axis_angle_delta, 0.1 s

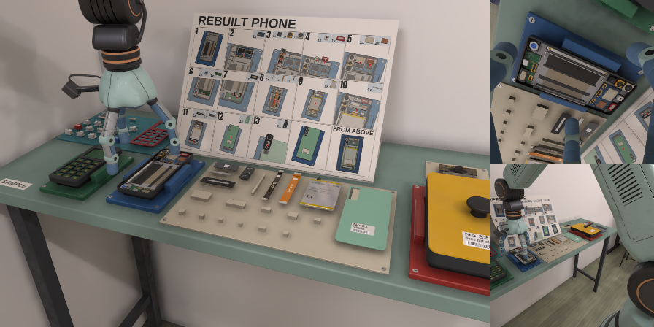R 469 112 74, 0 0 -100, 100 0 0, 114, tips 0 -65 149, 56 32 150, -56 32 150. Camera -39 -345 397, 79 38 -48, 42 -91 -2

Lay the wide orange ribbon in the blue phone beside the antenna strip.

gripper: 14.2; thumb: 0.0 -1.6 -0.3; index: 1.5 0.9 -0.3; middle: -1.5 0.9 -0.3
